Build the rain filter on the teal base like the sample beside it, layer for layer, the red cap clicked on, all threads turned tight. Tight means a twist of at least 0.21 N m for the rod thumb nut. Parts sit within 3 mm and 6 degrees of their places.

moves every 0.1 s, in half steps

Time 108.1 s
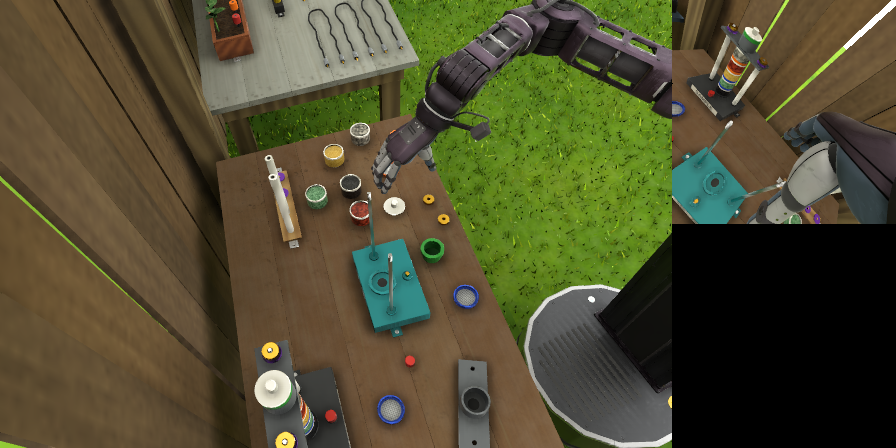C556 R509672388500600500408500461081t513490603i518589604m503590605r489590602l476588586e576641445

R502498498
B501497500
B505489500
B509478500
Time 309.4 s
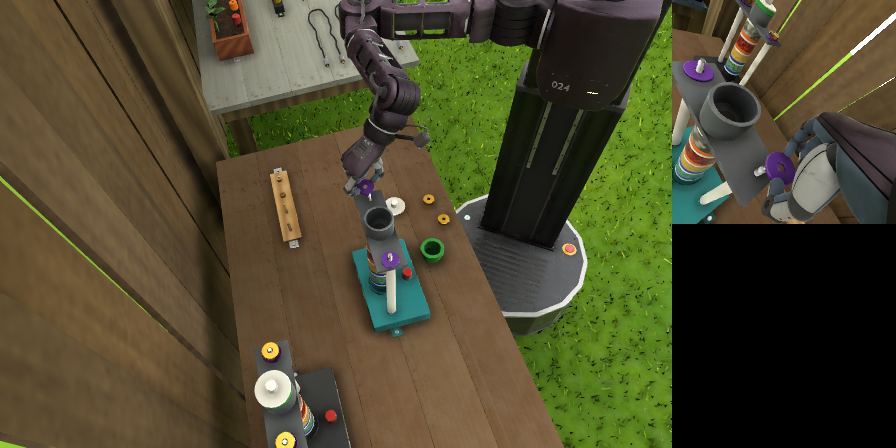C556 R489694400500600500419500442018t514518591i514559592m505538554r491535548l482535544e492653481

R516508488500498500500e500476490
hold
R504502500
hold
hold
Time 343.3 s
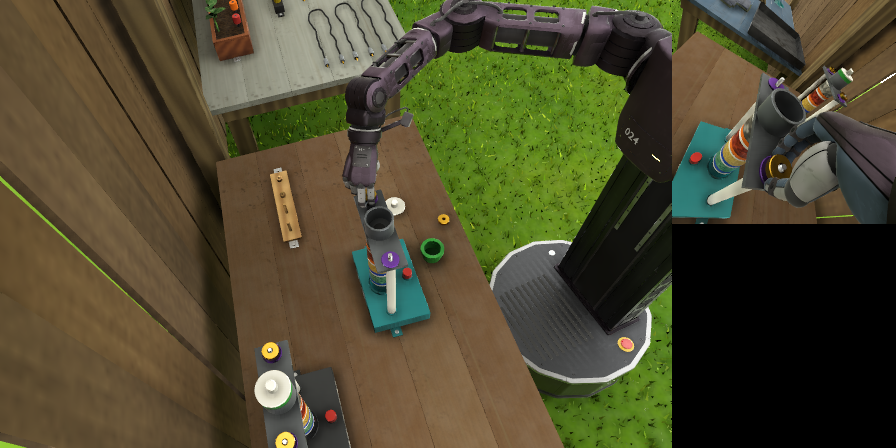C556 R490698400500600500476500403022t512523604i520556605m505558605r492534551l482533546e542652467

R502498498500540500500r500500498l500500498
R502498500500540500500
R502498500500540500500
R502498500500540500500r500501498l500501499
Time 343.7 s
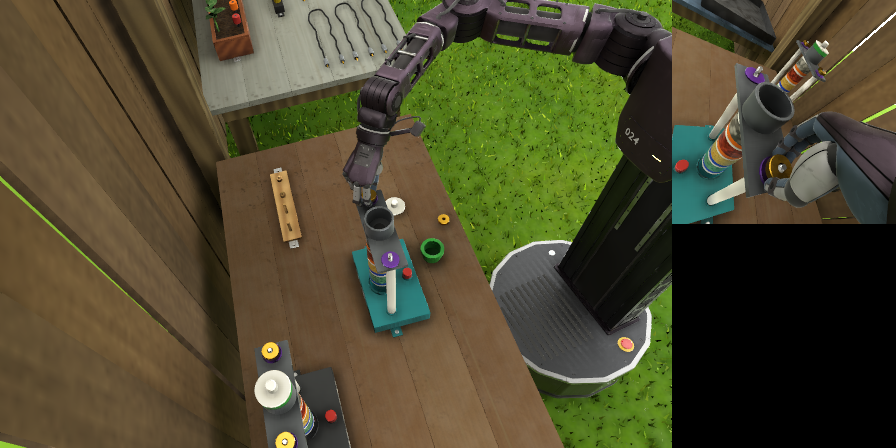C556 R490698400500600500449500414021t512523604i520556606m505558605r492534549l482533544e543649471

R502498500500540500500e504474504
R502498498500540500500
R502498498500540500500
R502498500500542500500
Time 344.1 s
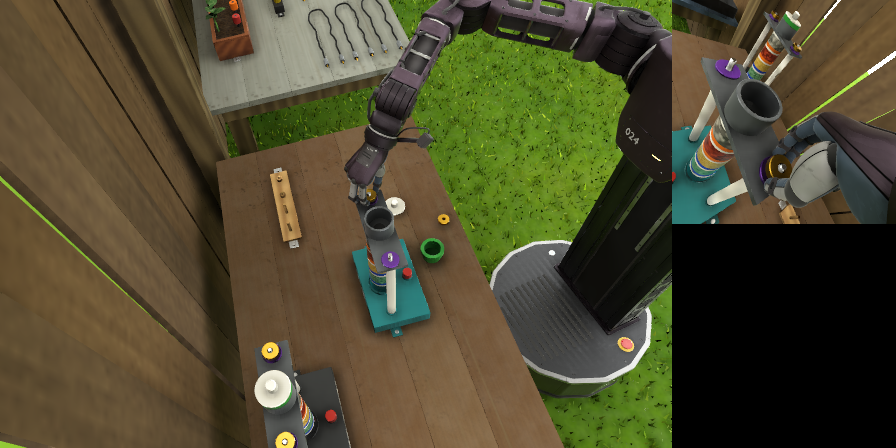C556 R490698399500600500426500432021t513523604i520556606m505558605r492534548l482534544e544644471

R502498500500540500500
R502498500502540500500
R502496500502540500500
R502498500500540500500
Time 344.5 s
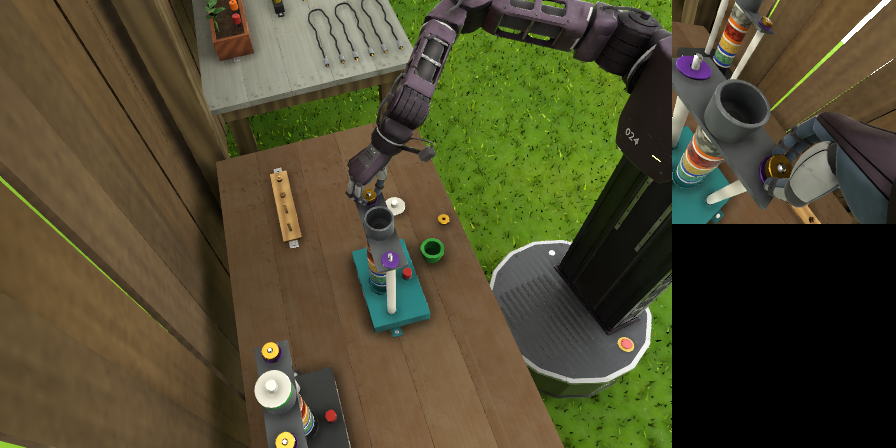C556 R490698399500600501412500453021t513523604i520556606m505558605r492534548l482534544e543642469

R502498500500540500500
R502498500500540500500e496488478
R502498500500540500500
R504498500500540500500
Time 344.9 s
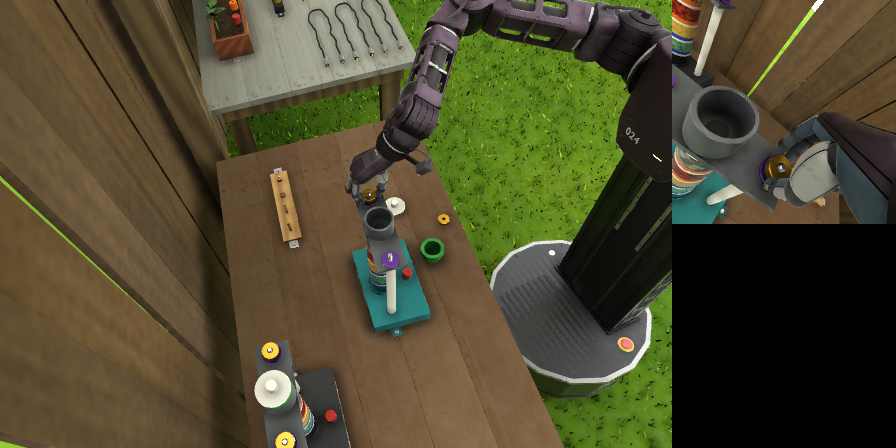C556 R490698399500600500401500484021t513523604i520556606m505558605r492534548l482534544e542640464

R504498500500540500500
R502496500500540500500
R504498500500540500500e498484464
R504498500502540500500e500476458
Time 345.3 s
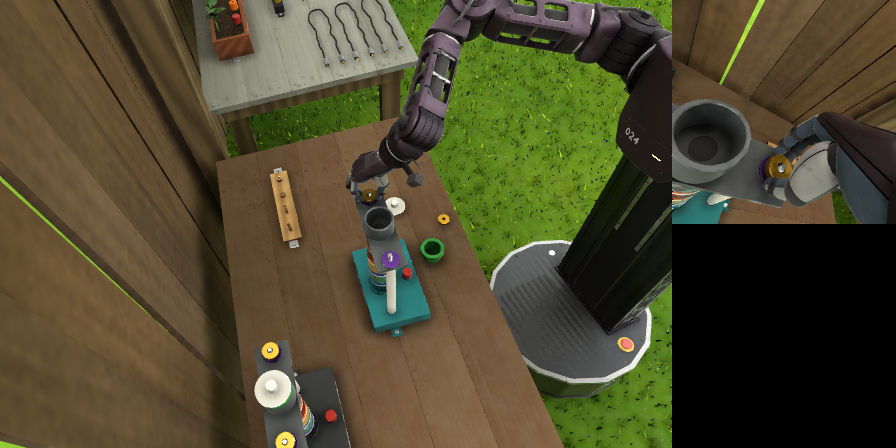C556 R490698399500600500401500510021t513523604i520556606m505558605r492534548l482534544e542639458

R504498500502540500500e502472454
R504498500500540500500e504470452
R504498500500540500500e506472450
R504498500500540500500e506480452
